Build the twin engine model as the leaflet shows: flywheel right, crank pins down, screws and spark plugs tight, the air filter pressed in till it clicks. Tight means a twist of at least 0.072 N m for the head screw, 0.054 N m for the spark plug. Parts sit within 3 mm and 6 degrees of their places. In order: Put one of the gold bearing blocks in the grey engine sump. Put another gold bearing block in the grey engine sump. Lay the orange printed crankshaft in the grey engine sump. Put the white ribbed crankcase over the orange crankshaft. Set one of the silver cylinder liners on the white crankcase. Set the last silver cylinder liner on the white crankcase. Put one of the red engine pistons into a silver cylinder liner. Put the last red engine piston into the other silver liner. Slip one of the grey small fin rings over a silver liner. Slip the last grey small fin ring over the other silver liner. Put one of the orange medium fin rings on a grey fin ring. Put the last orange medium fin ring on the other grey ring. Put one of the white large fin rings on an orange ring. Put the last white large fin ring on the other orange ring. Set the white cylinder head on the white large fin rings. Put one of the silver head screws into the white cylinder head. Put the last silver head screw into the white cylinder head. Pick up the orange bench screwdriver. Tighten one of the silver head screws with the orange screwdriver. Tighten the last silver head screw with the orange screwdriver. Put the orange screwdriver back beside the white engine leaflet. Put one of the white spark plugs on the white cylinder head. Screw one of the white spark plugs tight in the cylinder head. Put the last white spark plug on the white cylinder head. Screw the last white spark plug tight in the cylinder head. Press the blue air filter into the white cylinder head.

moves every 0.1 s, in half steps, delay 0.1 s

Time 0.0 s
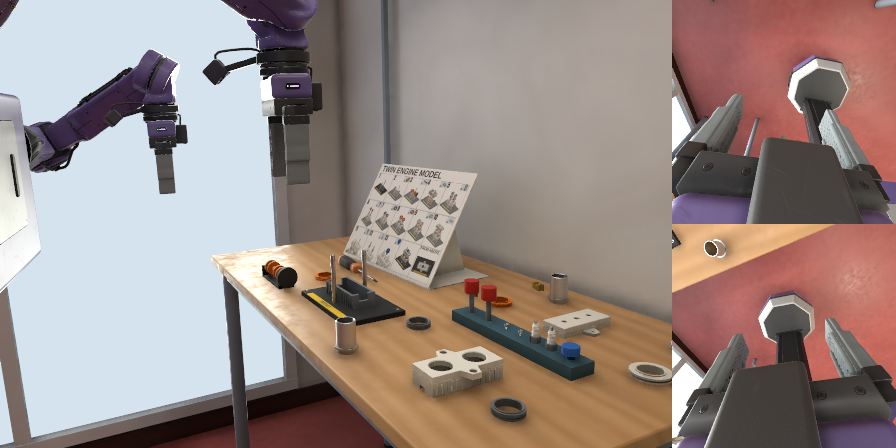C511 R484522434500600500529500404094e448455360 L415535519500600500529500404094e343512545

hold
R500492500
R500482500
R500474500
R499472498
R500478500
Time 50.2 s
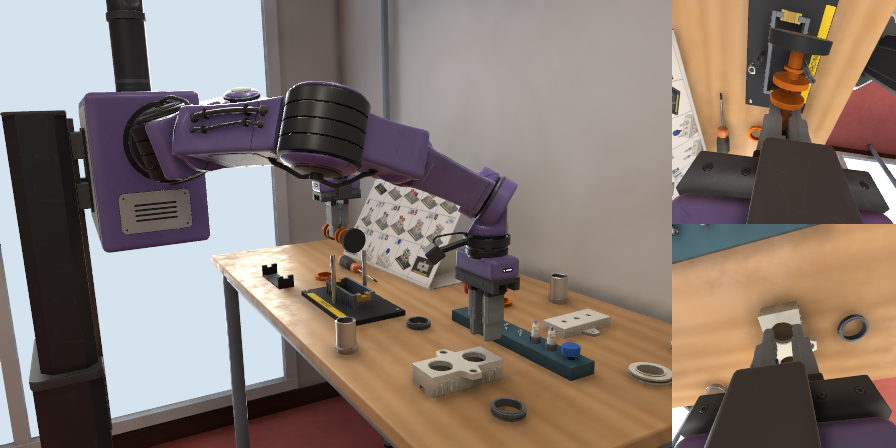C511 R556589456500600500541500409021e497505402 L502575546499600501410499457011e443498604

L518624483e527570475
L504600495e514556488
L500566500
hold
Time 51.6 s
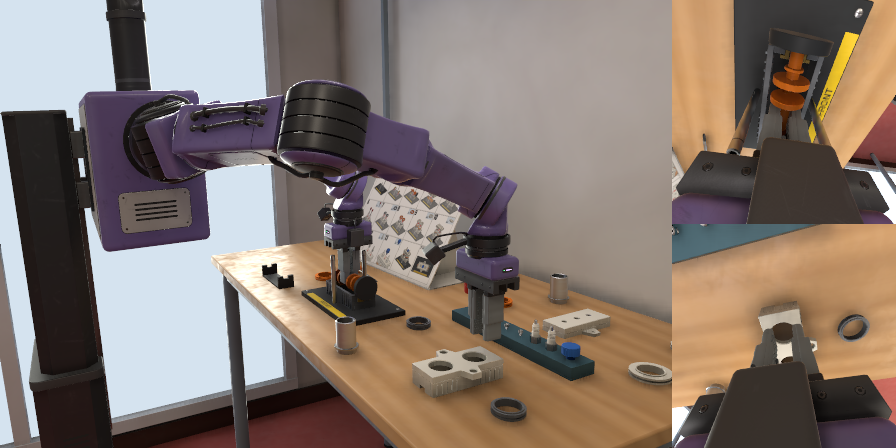C511 R555589456500600500541500409021e497505403 L503593543498600499410498456011e448510600

L500514500
L498514501
L498514501
L500510500500502500500
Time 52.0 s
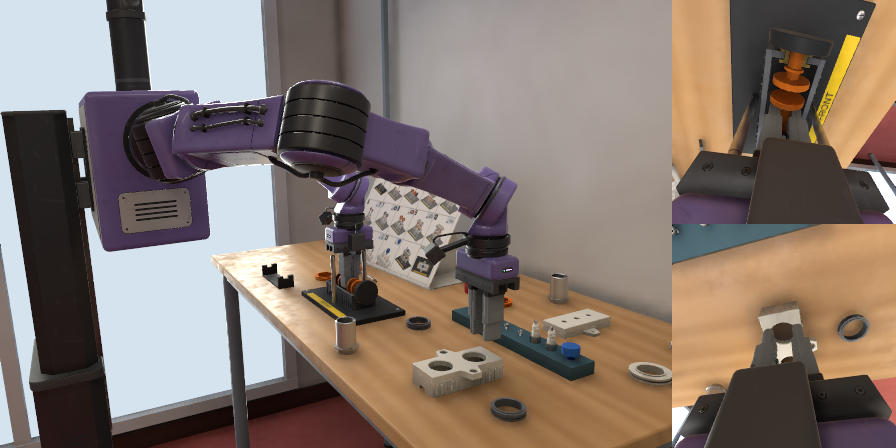C511 R555589456500600500541500409021e497505403 L503596543498600498410497456011e448511599

L500504500500504500500
L500504500499504498500
hold
hold
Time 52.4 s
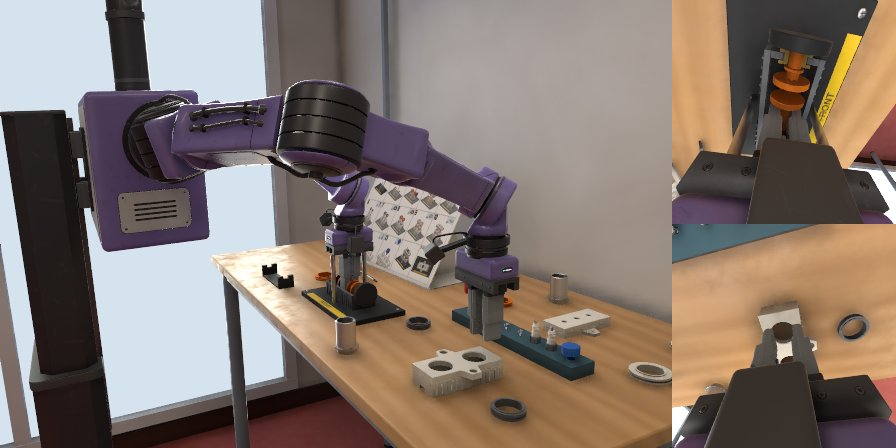C511 R555589456500600500541500409021e497505403 L503596543498600499409498458011e448511599

hold
L500500500500500500500
hold
hold
hold
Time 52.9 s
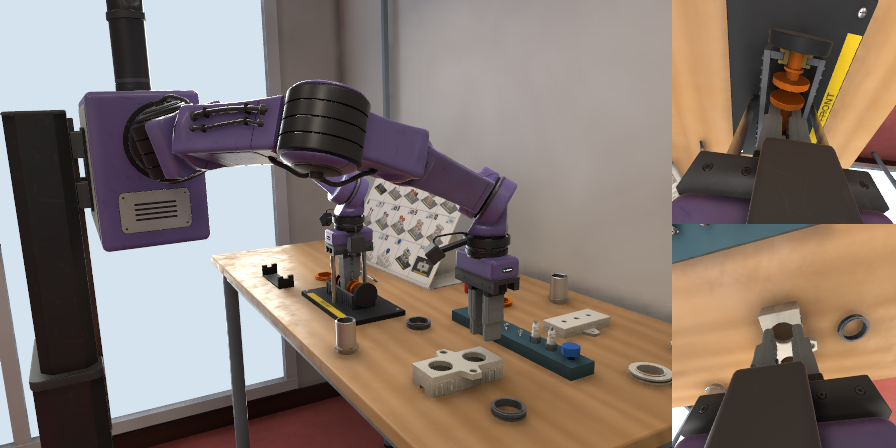C511 R555589456500600500541500409021e497505403 L503596543498600500409498458011e448511599

L500500500500500500510
L500500500500500500507
hold
hold
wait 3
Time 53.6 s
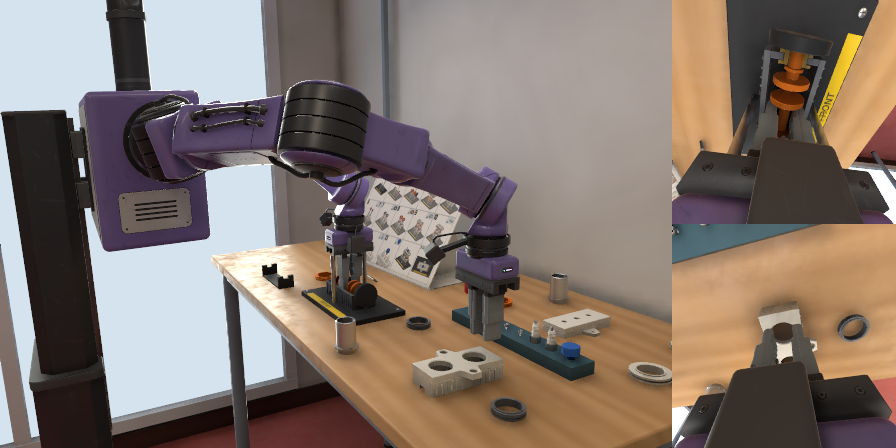C511 R555589456500600500541500409021e497505403 L503596543498600500409498458018e448511599

hold
R491512501500498500540
R483524498500498500540
R480542498498498501537
R485550497500498500500 L500498500
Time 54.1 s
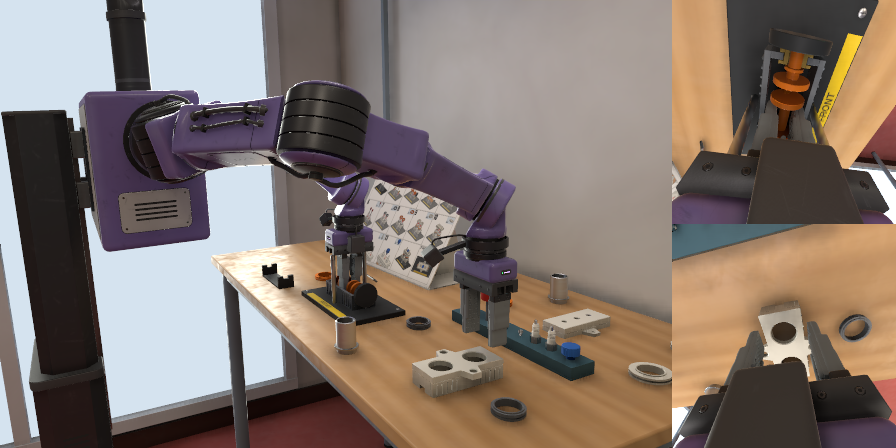C511 R553592456500600500542500409075e497506402 L503596543498600500409498458018e448511599

R490548499 L500490500497500499500
R496538500 L500480500497502499500
R498522501 L500474500
L498476501
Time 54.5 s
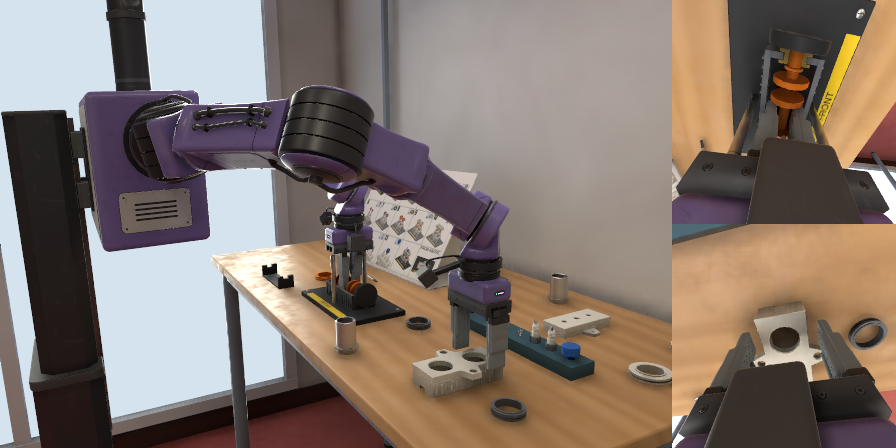C511 R552599456500600500542500409076e498507403 L503594543498600499409498458018e448509600

L498484501
L500492500
hold
hold
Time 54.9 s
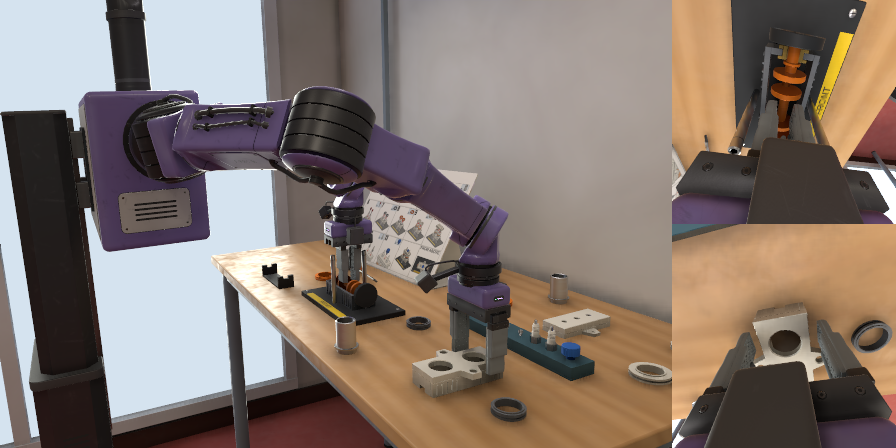C511 R552600456500600500542500409076e498507403 L503591543498600499409498459018e448508600

hold
hold
R500500500500500500460
R500500500500500500460
R500500500500500500460
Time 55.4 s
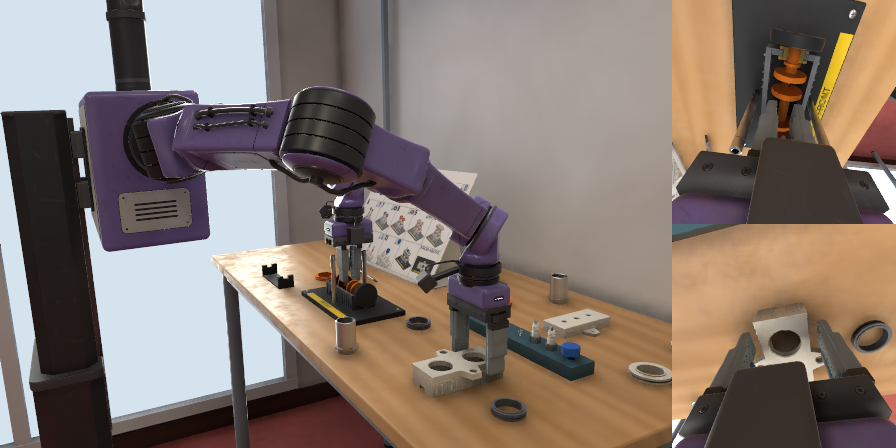C511 R552600456500600500542500409059e498507404 L503591543498600499409498459018e448508600

R500500500500500500490
R500486500500500500490 L498488501
R500464500500500500490 L497466502
R497428506500498500500 L491438517e484468521
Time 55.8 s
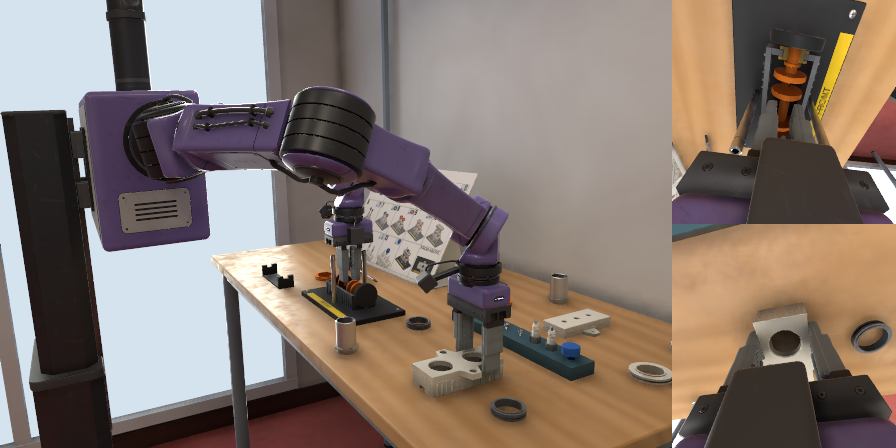C511 R553598456500600500542500409055e498507403 L503590543498600499409498459018e447507600

R490394515500494500500 L480412537e467456540
R479376535498484501500 L463410568e445452561
R466376561498472501500 L447424597e421456580
R451398591498458501500 L436448617500500500500e405470587
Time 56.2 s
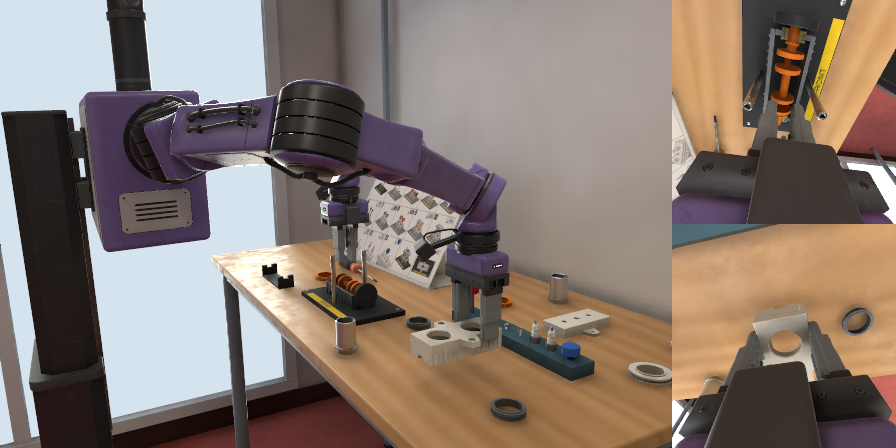C511 R551582459500600500547500412055e495503400 L499577550499600499409498459018e440499609

R438428614498448501500 L433464628e395480583
R429454629499440503500 L431472632503500501500e388492578
R424472633501438502500e543476563 L431474632
R424480636501436502500e547476577 L430474630
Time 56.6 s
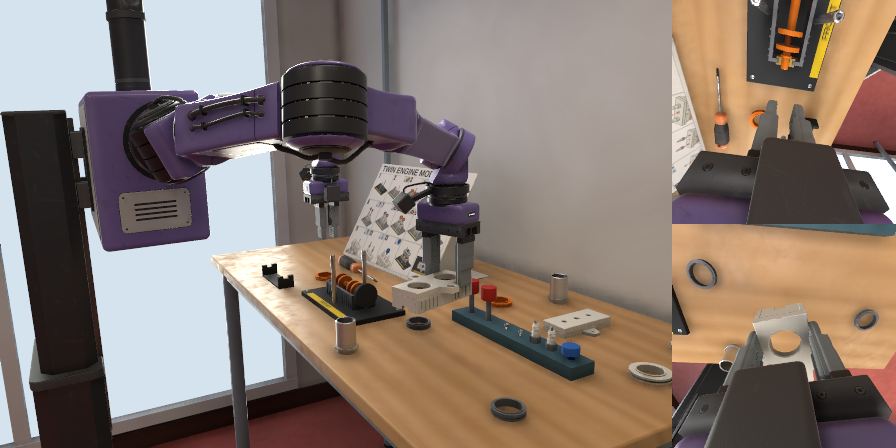C511 R539570480500600499574500433055e501498408 L487570574500600499409499459018e421497623

R424484636503436501500e546478589 L430474630
R424486636501436502500e544476597 L431474625502500499500
R424486636502436499500e540478606 L436478617
R422486637502436499500e536486611 L447482597
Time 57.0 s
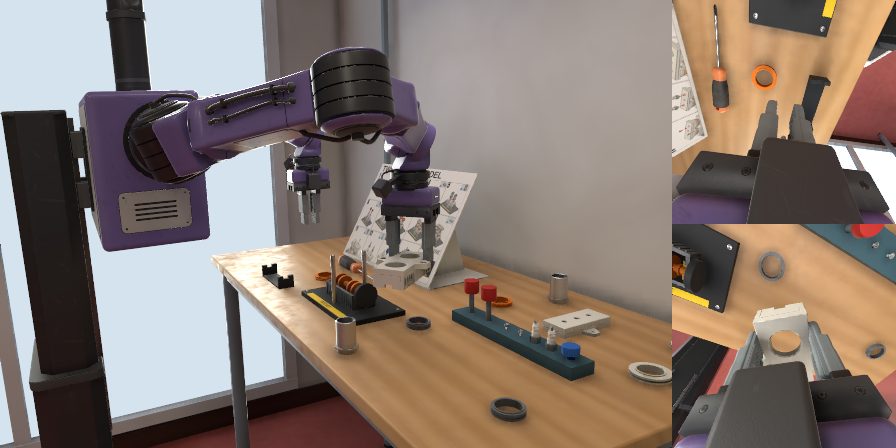C511 R526567503500600499594500465055e508494424 L476565595501600500409500459018e400499631

R422486637503436501500 L459486574
R424486636501436502500 L474492547
R425486635501436502500e514496628
R425486635503436501500e505502629
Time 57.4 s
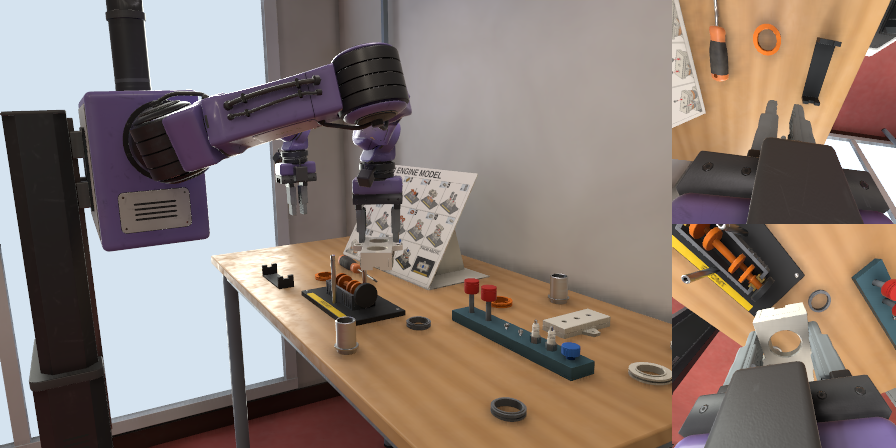C511 R514565526500600499600500502055e512492445 L471564605501600500409500459018e391500632

R424488636503436501500e496508629
R431504625503442501500e490520623
R441534603502452499500e488538608
R458556572502466499500
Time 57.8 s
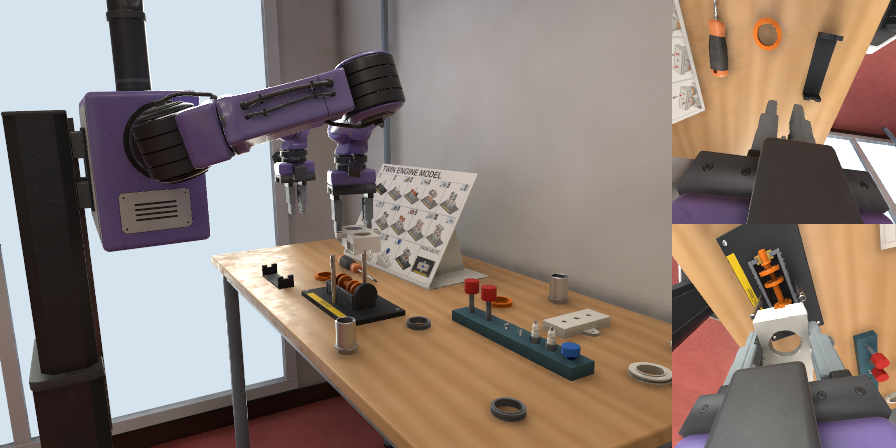C511 R502565547499600499593501536055e512494466 L471564605500600500409500459018e391500632

R479562540
R493546516
R501526502
R500510500
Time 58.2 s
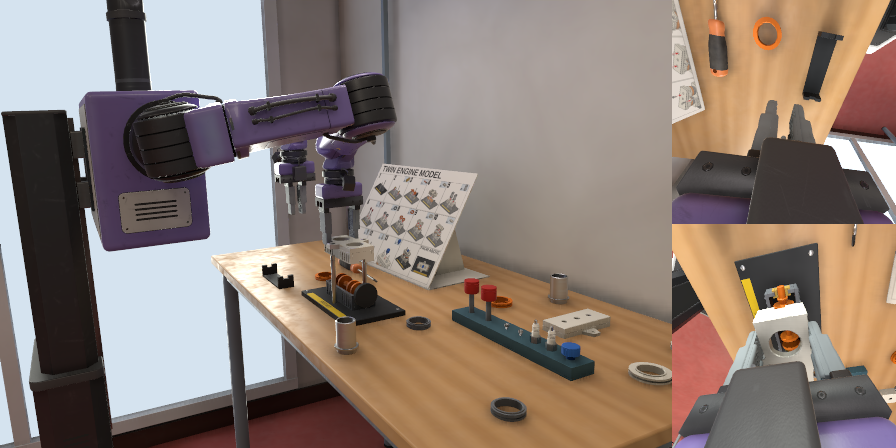C511 R499573552500600500590500543055e511500471 L471564605500600500409500459018e391500632

hold
hold
hold
hold
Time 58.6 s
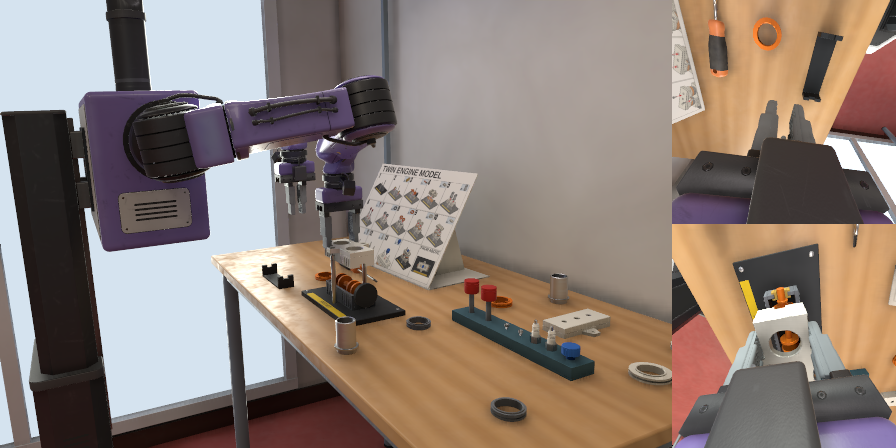C511 R499574552500600500590500543055e511500471 L471564605500600500409500459018e391500632

R501504497 L500498500
R501508497
R499512498
R500514500
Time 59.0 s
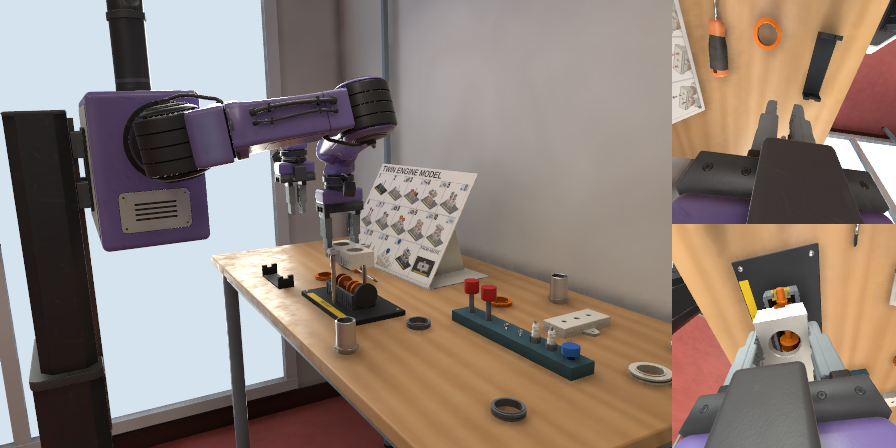C511 R499575552500600500590500543055e511500471 L471563605500600500409500459018e391500632

R500514500
R500514500
R499512498
R499512498
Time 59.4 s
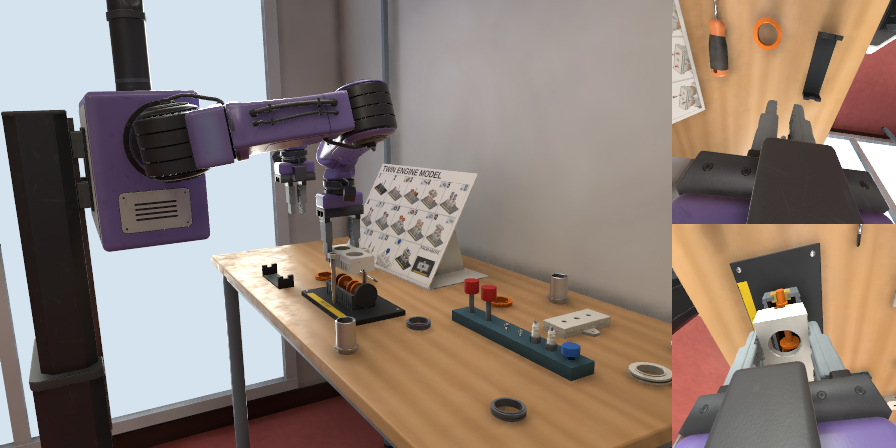C511 R499578552500600500590500543055e511501472 L471563605500600500409500459018e391500632

R500512500
R500514500
R500514500
R500512500
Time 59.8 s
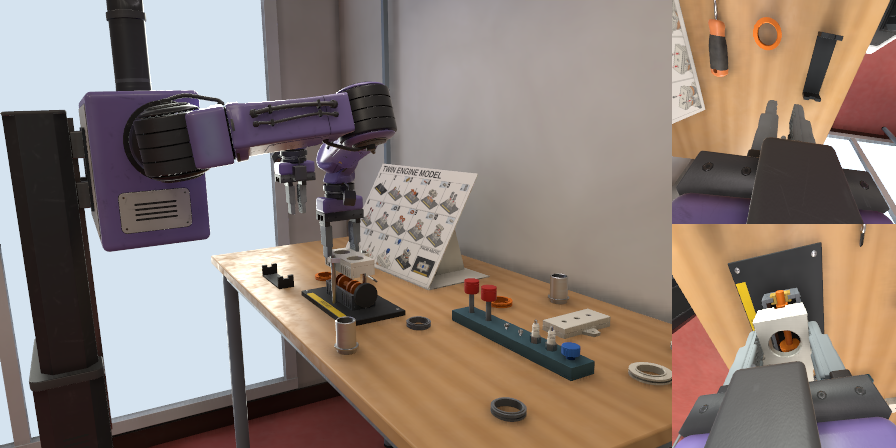C511 R499580552500600500590500543055e511503472 L471563605500600500409500459018e391500632

R500512500
R500512500e502516499
R499514498e502516499
R502512499
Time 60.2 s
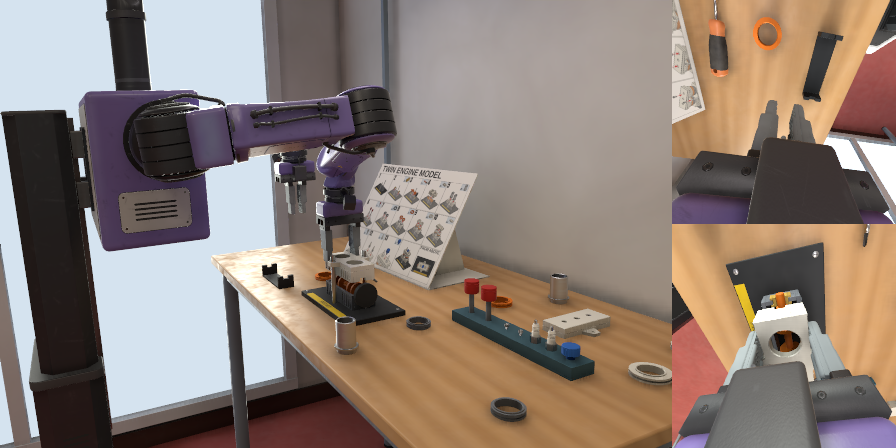C511 R499583552500600500590500543055e511505472 L471563605500600500409500459018e391499632

R500514500
R500512500
R499514498
R499512498
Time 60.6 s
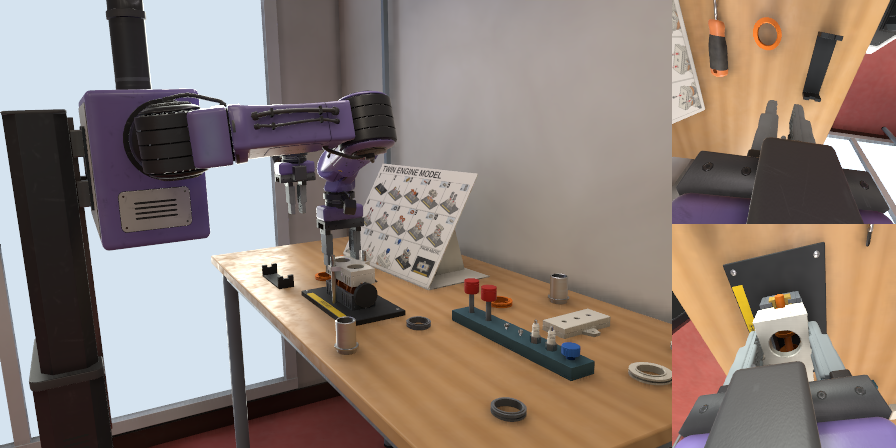C511 R499585552500600500590500543055e511506472 L471564605500600500409500459018e391499632

R499512498
R500512500
R500514500
R500514500
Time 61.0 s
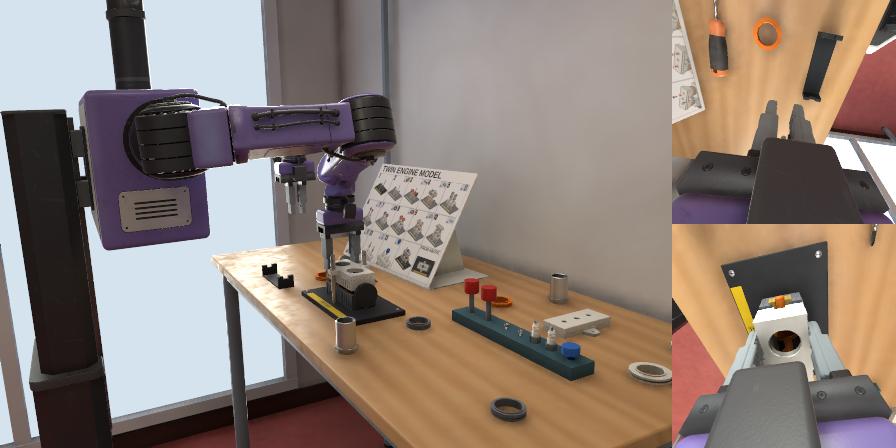C511 R499587552500600500590500543055e511507473 L471563605500600500409500459018e391499632

R500514500
R502512499
hold
hold
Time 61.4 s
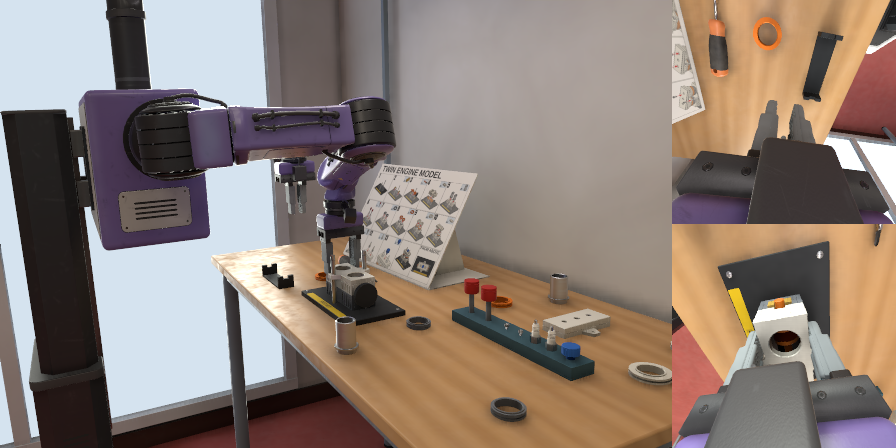C511 R499589552500600500590500543055e511508473 L471563605500600500409500459018e391499632

hold
hold
R500500500
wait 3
R500500500500500500513
hold
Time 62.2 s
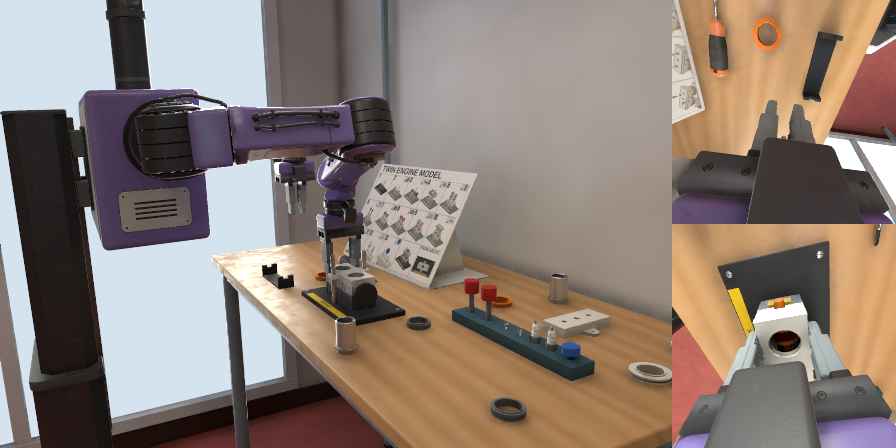C511 R499588552500600500590500543059e511508473 L471563605500600500409500459018e391499632

hold
hold
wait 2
R500492500
R499472498
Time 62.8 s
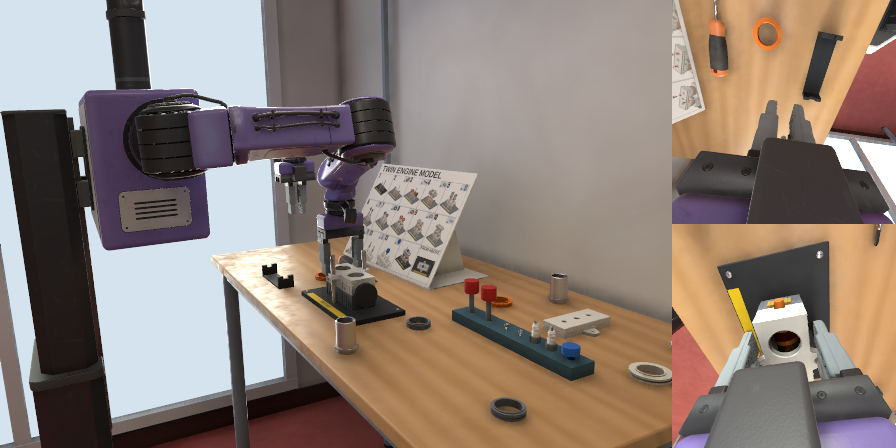C511 R499589552500600500590500543068e511508473 L471563605500600500409500459018e391499632

R499442494
R500406484e505446472
R500384463e507436452
R501384430e510434421
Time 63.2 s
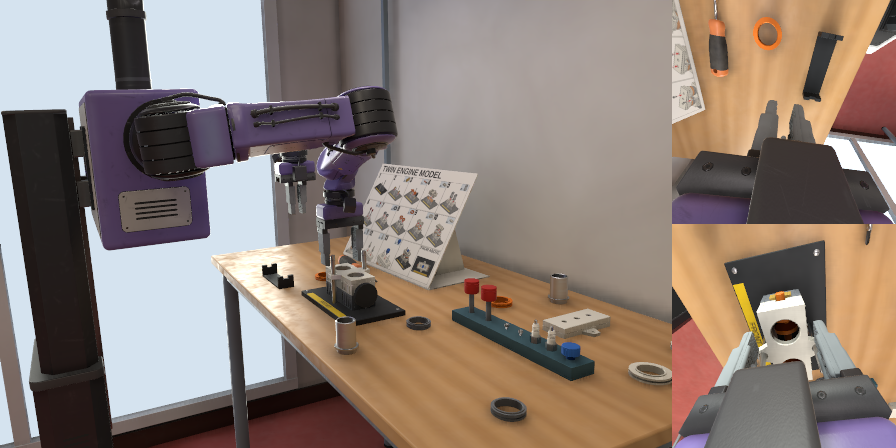C511 R499576550500600500590500543068e512500469 L471564606500600500409500459018e391499632

R501404398e510442393
R500438368e508462369
R501466354e501480357
R501486345e490494346
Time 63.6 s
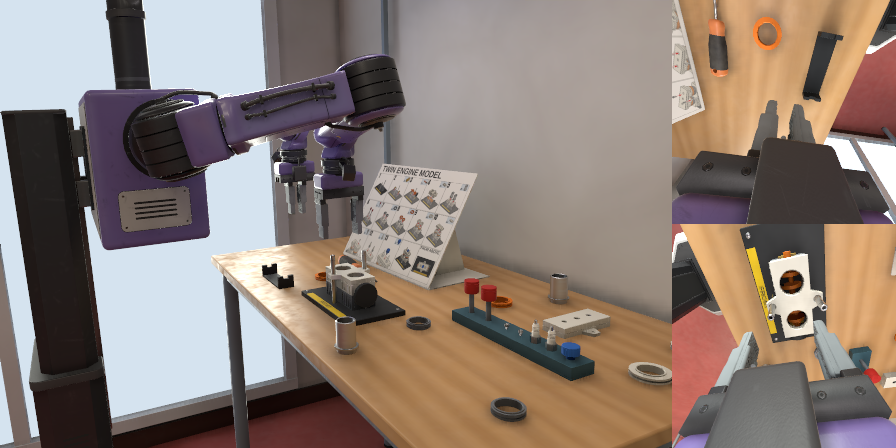C511 R499563534500600501590499543068e513492449 L471563605500600500409500459018e391499632

R500496343e478506345
R498504344e464518341
R497516347e451534346
R499538353
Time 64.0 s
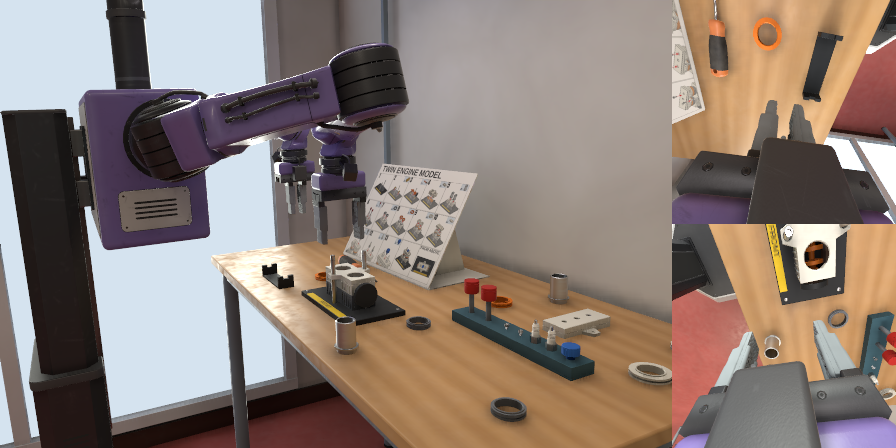C511 R499563505500600501590499543068e508495422 L471564605500600500409500459018e391499632

R499564374
R497590407
R499598443
R497586471
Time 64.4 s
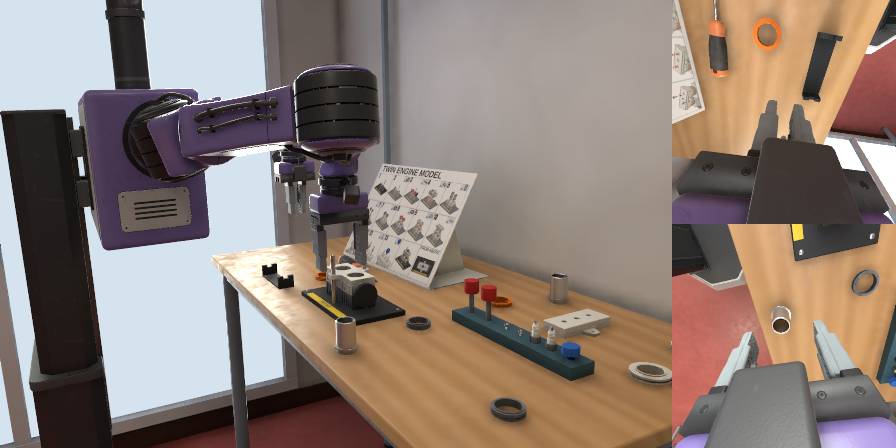C511 R499573488500600501590500543068e499503405 L471563605500600500409500459018e391499632

R500560488
R500532496
R499512498
hold
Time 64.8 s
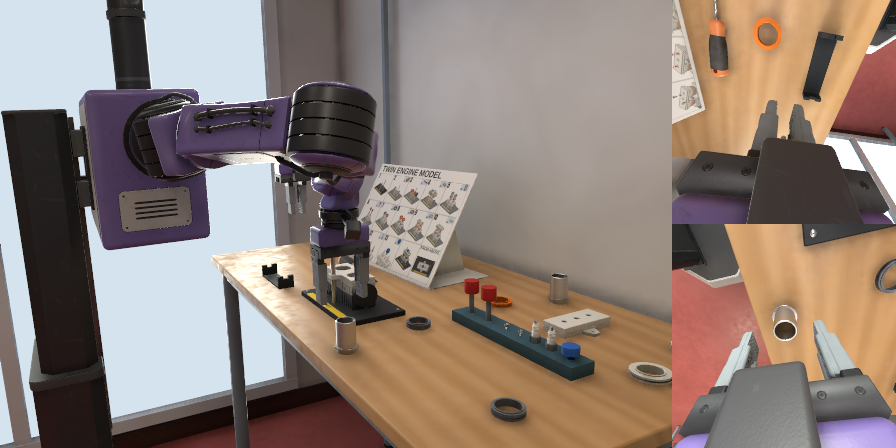C511 R499583486500600500590500543068e499506405 L471563605500600500409500459018e391499632

hold
hold
R506516490500498500486
R509534479
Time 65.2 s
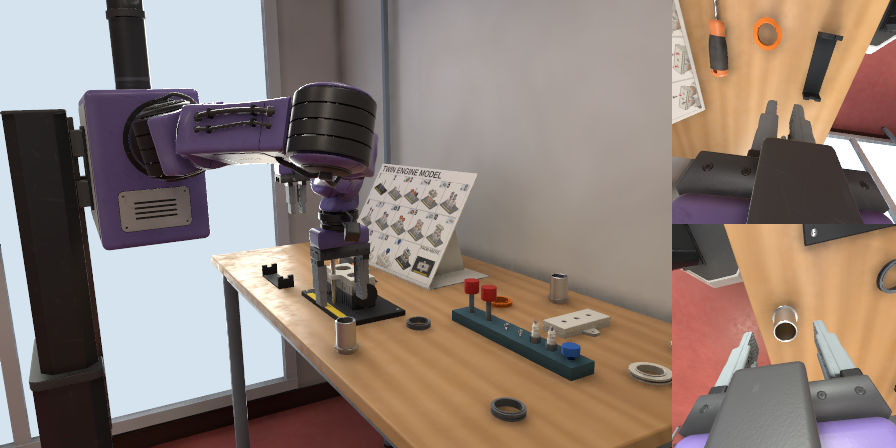C511 R499584485500600500590500543054e499506405 L471563605500600500409500459018e391499632

R508554477
R504562484e499524498 Le500500500
R503558494e505520504
R502548499e507516508
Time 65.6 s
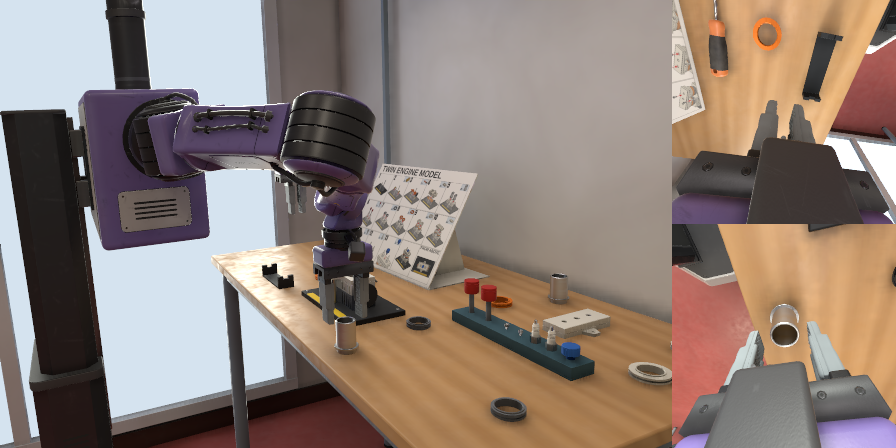C511 R500593483500600500590501544054e499509404 L471563605500600500409500459018e391499632

R500530500e504512507
hold
hold
hold
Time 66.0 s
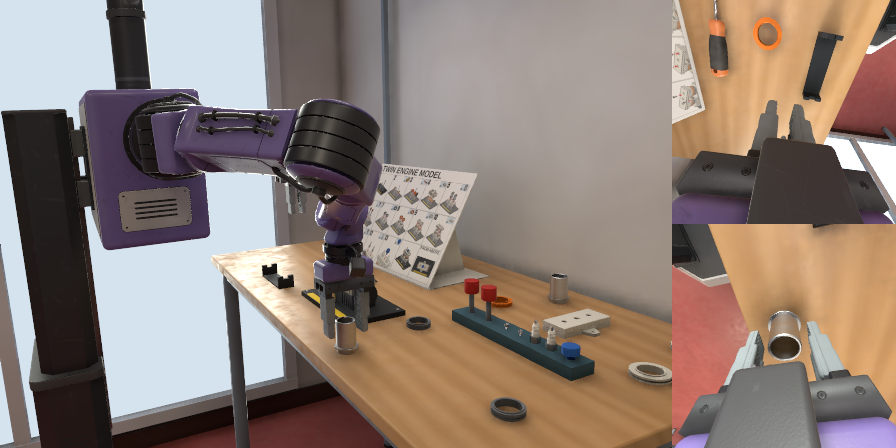C511 R500597482500600500590500544054e499511405 L471563605500600500409500459018e391499632

hold
R501500502500500500460
R500500500500500500460
R500500500500500500460
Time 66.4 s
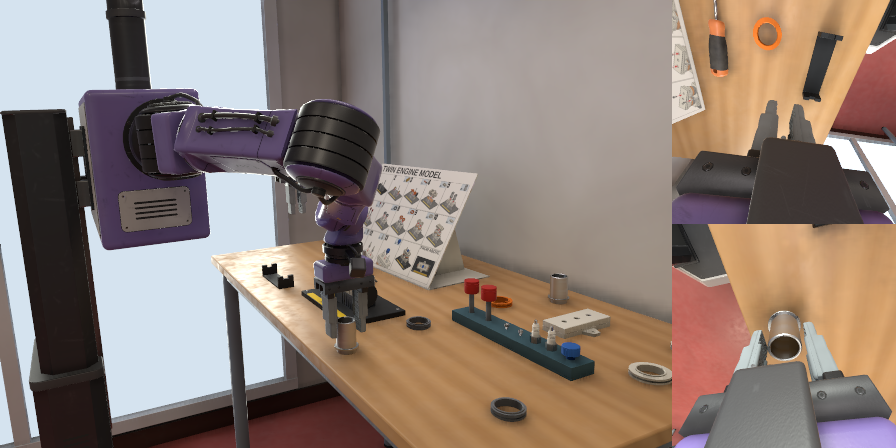C511 R500597483500600500590500544035e499511405 L471563605500600500409500459018e391499632

R500500500500500500490
R500496500500500500490
R500474500500500500490
R501446502
R508404509
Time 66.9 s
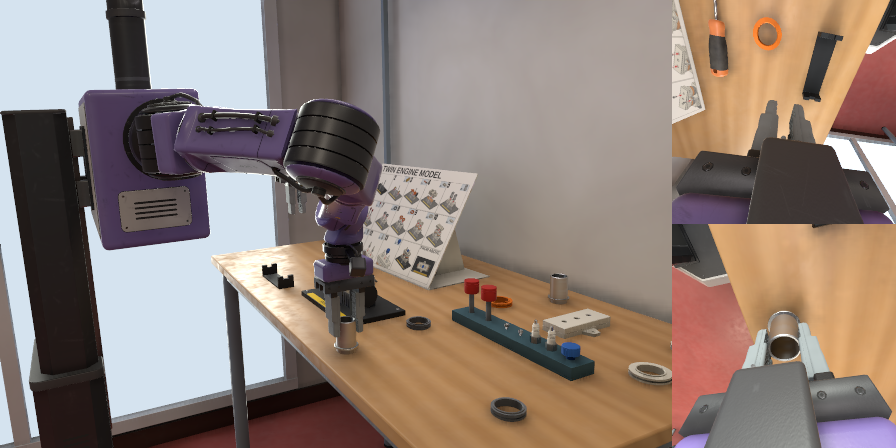C511 R501593483500600500590500544035e498510404 L471563605500600500409500459018e391499632

R509374520
R503360542
R492368567e533444550
R489396601e556442593
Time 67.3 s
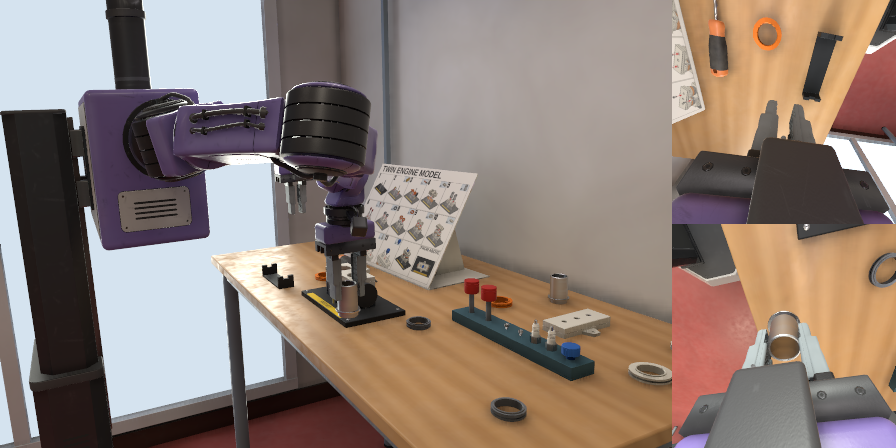C511 R501572488500600500590500544035e500502406 L471563605500600500409500459018e391499632

R491426630e565442629
R494456651e564450655
R496474662e551464665
R494484662e535474665
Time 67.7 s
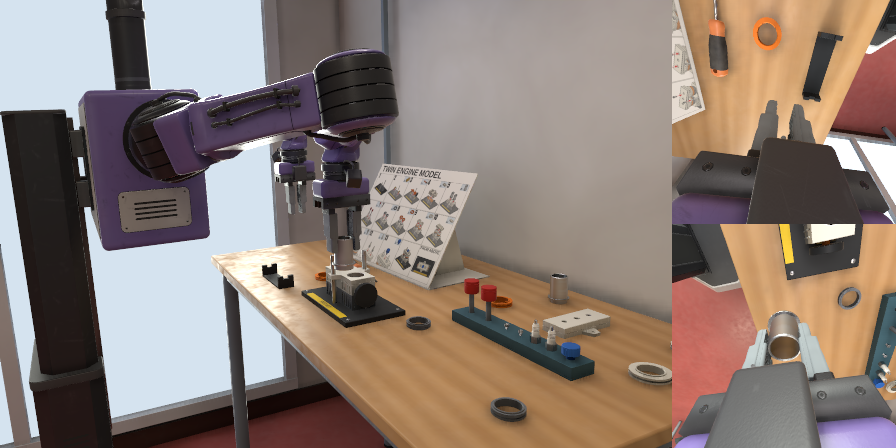C511 R501562511500600499590501544035e510493430 L471563605500600500409500459018e392499632

R494488662e519486662
R494496662e506496658
R496512657e494510651
R497544631e491530625
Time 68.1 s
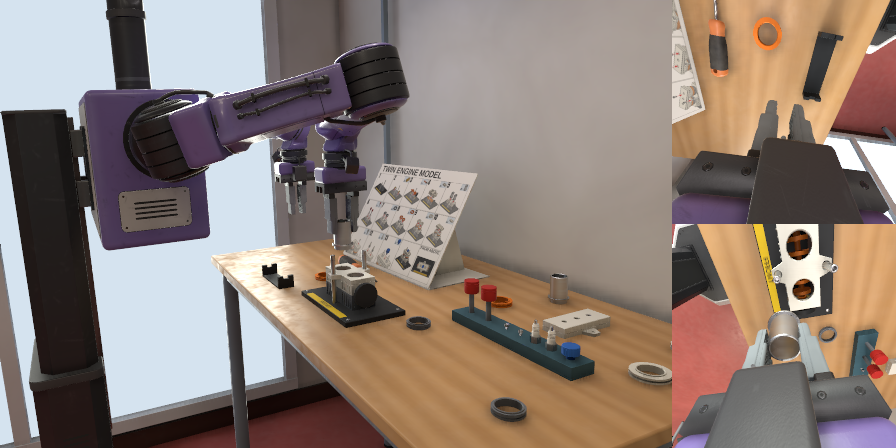C511 R500561538499600499590501544035e512491457 L471563605500600500409500459018e392499632

R497576596e491546593
R499582554e495548556
R500570523e499540526
R500542507e501524506
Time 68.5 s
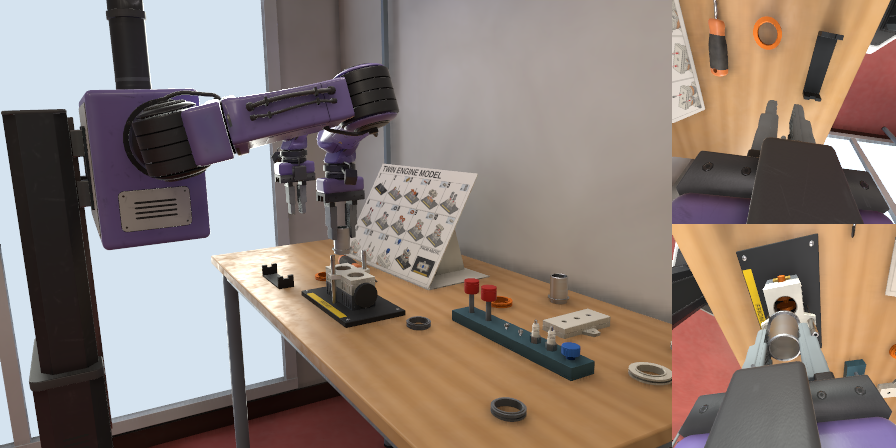C511 R500572550499600499590501544035e511498470 L471564606500600500409500459018e391500632

R500520500e502512499
Re502508499
hold
hold
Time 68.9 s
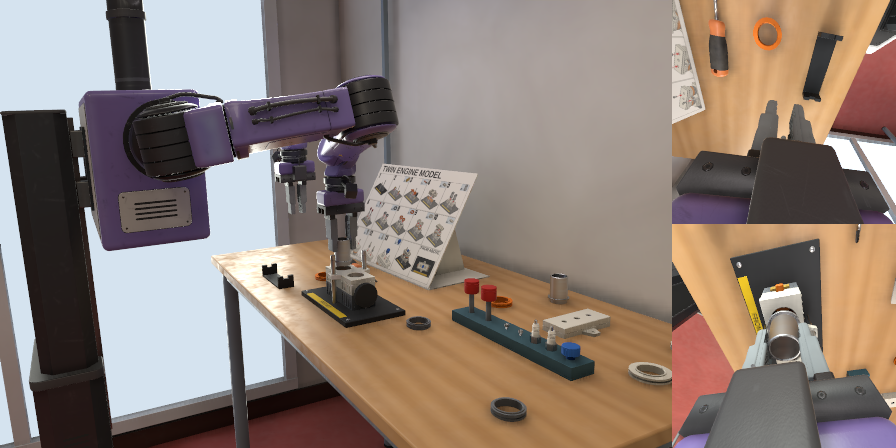C511 R500575551500600500590500544035e511500470 L471563605500600500409500459018e391499632

hold
R500502500
R500508500
R500512500502502499500
R499514498
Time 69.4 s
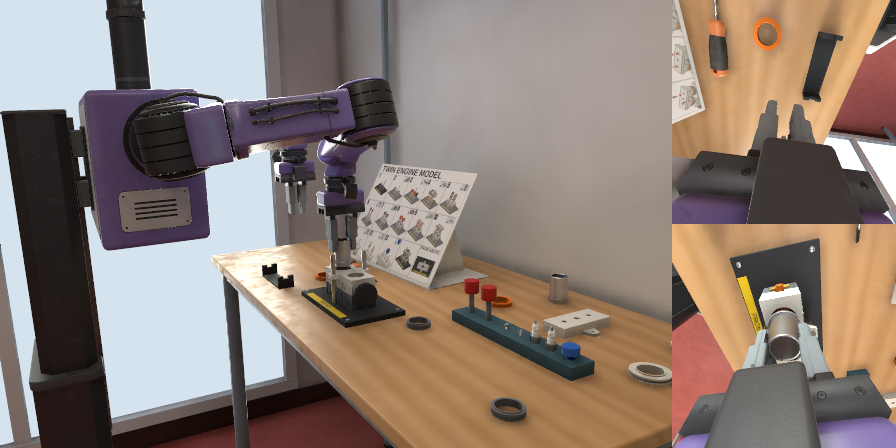C511 R500577551500600500590500543035e511501470 L471563605500600500409500459018e391499632

R501512497
R499512498500500500500
R500512500
R500514500
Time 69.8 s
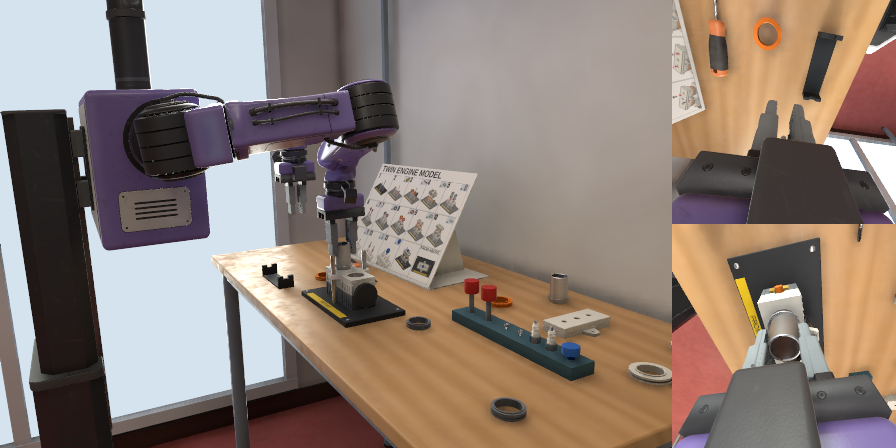C511 R500578551500600500590500543035e511502470 L471563605500600500409500459018e391499632

R500510500
hold
hold
R500500500
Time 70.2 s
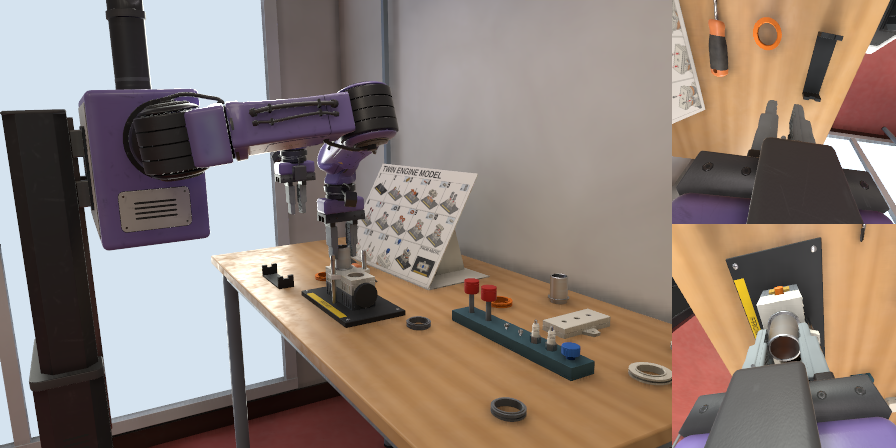C511 R500580551500600500590500543035e511502471 L471563605500600500409500459018e391499632

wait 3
R500500500500500500513 L500486500
L500468500
L500448500
R500496500 L500438500
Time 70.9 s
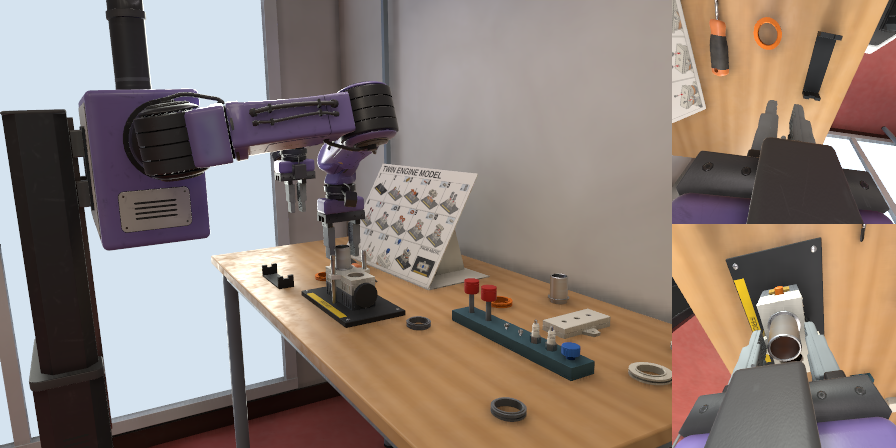C511 R500580551500600500590500543048e511502471 L471559605500600500409500459018e391498632

R499474498 L499444498
R505450497 L499458498
R527424487e503464473 L500476500
R557416474e506464458
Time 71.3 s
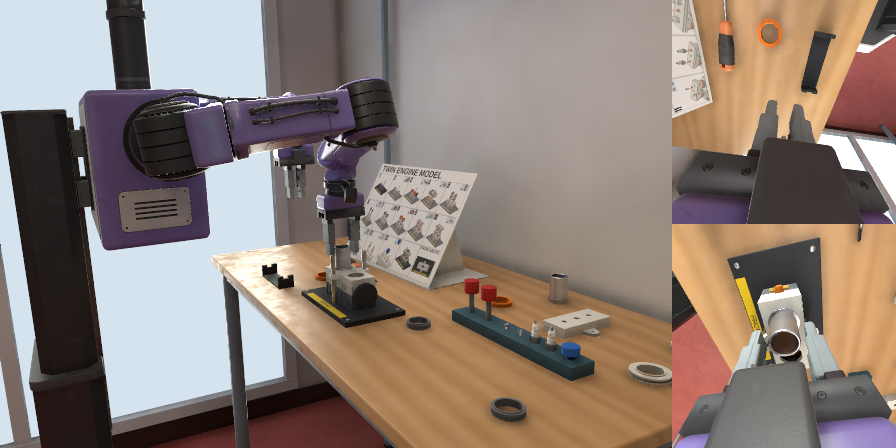C511 R501573550500600500590500543048e511498469 L471551605500600500409500459018e391495631

R594444455e511486443
R623484441e513508435
R641518433e514526439
R646530430e511532447
